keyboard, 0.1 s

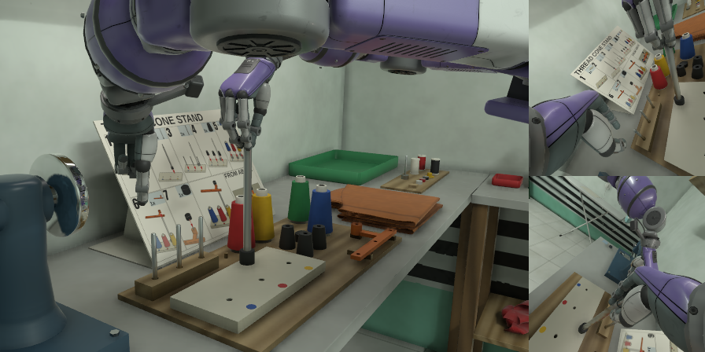R -26 113 795, 0 100 2, -60 2 -80, 5, tips 13 38 124, 25 58 126, 6 57 125, -10 40 63. L -178 177 684, 0 100 0, 27 0 -96, 10, tips 15 -29 124, 15 -64 125, 6 -43 75, -10 -40 66. Base. Camera 360, 0 21 98, 100 -1 0

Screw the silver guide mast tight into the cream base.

R> e10 x5
